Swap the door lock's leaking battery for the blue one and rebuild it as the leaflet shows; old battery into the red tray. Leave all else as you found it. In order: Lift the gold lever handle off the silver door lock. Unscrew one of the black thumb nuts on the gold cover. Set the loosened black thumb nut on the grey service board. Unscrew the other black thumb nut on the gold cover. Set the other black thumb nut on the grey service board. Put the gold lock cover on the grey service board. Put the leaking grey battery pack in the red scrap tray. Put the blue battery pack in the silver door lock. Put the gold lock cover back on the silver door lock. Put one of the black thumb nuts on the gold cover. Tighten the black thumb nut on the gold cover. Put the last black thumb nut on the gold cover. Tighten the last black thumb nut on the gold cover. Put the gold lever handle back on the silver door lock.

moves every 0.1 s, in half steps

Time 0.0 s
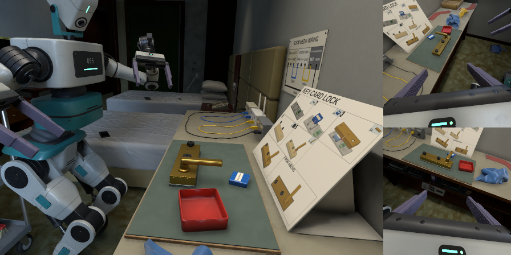C517 R419547372574566509515497401128e323558388 L464526484524567430409491460128e444532587

hold
B501500498
B503500492
B506500483
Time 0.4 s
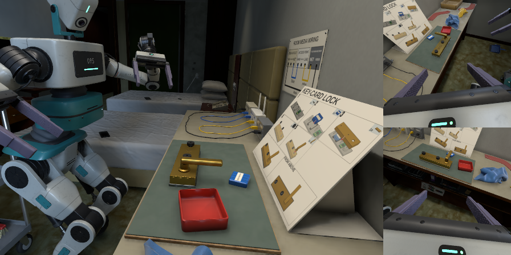C517 R418547371574566508513497401128e323558388 L465526483523567429408491462128e445532586

B509500475
B513500467
R499500498 B515499460
L501500497 B518499453
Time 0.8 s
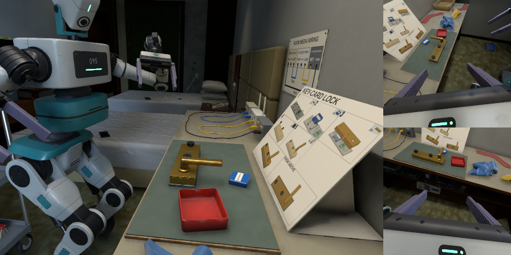C517 R410547364575566500502497400128e319558392 L470526470515567427404491472128e460532576

B520499446
B522499440
B524499435
B526498431
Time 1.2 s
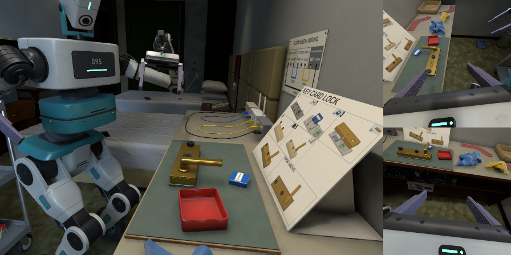C517 R396547355574566486483497401128e311558399 L474526448501567426401491491128e484532555

R499502501 B528498427
B529498424
R500500500 B529498421
B529498420
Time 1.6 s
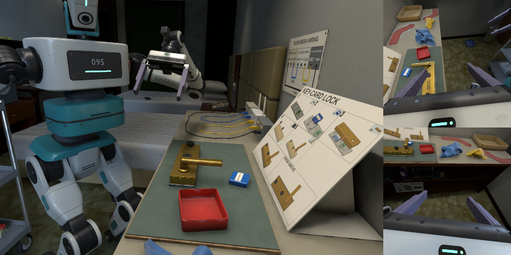C517 R376547348568566469460497408128e305558411 L474526419483567427401491515128e508532522

L498500499 B530498419
B530498420
B530497421
B529497423
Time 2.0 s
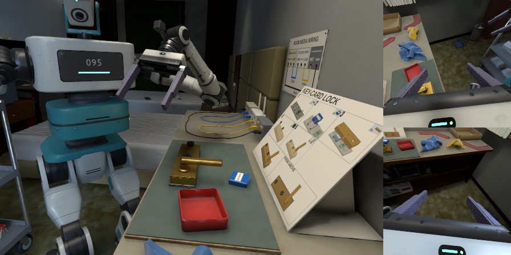C517 R354547346558566453439497421128e301558424 L467526391466567434408491539128e525532481

B528498426
B526499430
B524499434
B522499439
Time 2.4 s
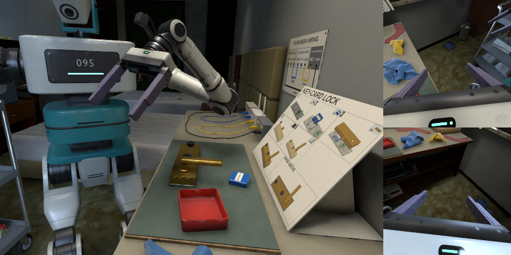C517 R335547348547566441423497436128e300558437 L455526368453567443418491557128e531532443

B521499445
B518499451
L502500500 B516499458
R500500500 B513499466
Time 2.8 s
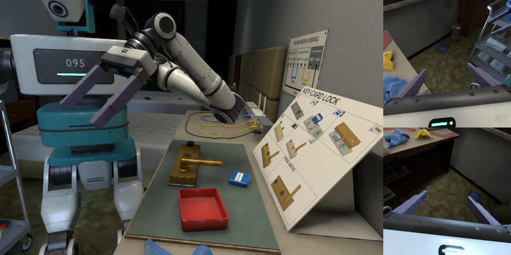C517 R323547352538566435415497447128e301558446 L444526354445567450428491568128e531532416

B510500473
B507500481
B504500489
R502500498 L502500502 B501500498
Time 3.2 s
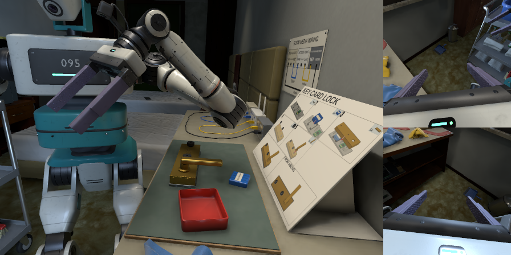C517 R319548354535566434412497452128e301558449 L440526350442567453431491572128e529532405

B500500507
B500500517
R500500500 B501500527
B501500536
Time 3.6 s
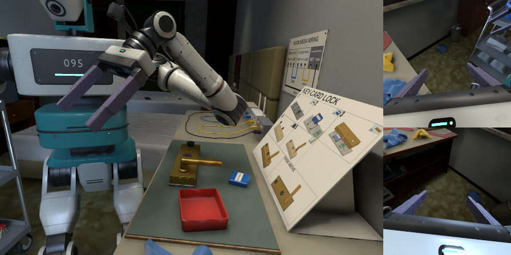C517 R325547348539566436416497446128e301558443 L446526352446567449427491567128e531532411

R502500500 B502500544
B502500551
L502500500 B502500559
B502500565
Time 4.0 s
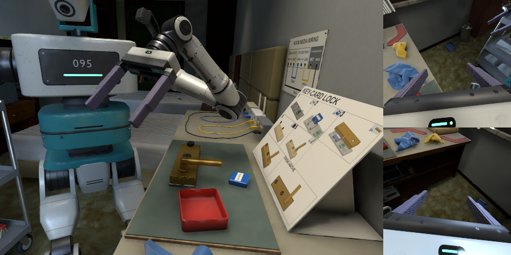C517 R343548334549566443426497433128e303558426 L462526359455567441416491554128e536532430

B502500570
R500500498 B502500574
B503501577
B503501578
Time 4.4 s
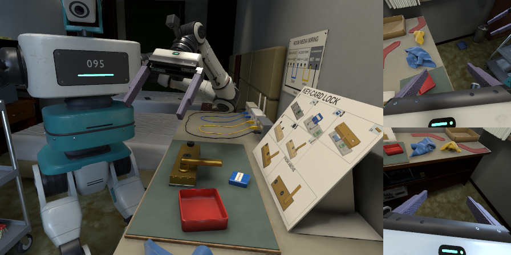C517 R372548321561566456443497418128e311558401 L481526373470567432406491533128e536532459

R502500501 B502500578
B502500577
B502500576
B503500573
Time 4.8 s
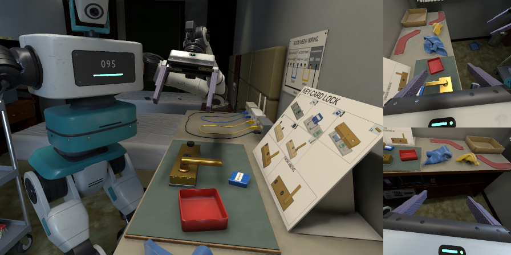C517 R403548315569567472464497407128e325558379 L497526392487567427401491510128e530532488

B502500568
B502500562
B502500555
R497500500 B502500548
